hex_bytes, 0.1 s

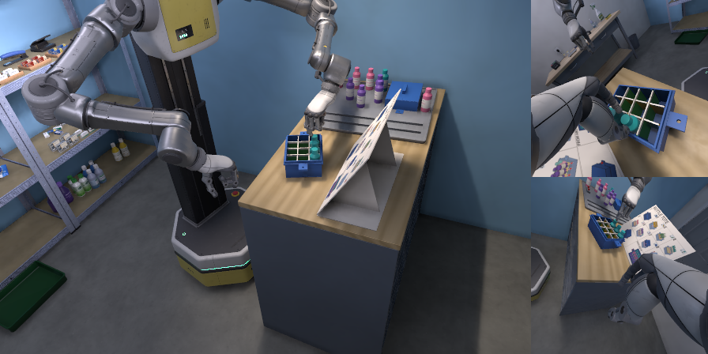R -200 720 865, 0 100 0, 88 0 48, 31, tips 13 18 134, 16 83 135, 7 47 80, -11 44 71. L 104 750 1189, -1 100 0, 71 1 70, 17, tips 15 -27 134, 16 -74 136, 7 -47 79, -11 -44 71. Base. Camera 1700, -7 62 78, 99 11 0

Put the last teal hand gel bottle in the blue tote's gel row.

800800800800800800B3680080080080080080080080080080080080080F89A78881F7EB70BD60800800800800800800800800800800800800800800800
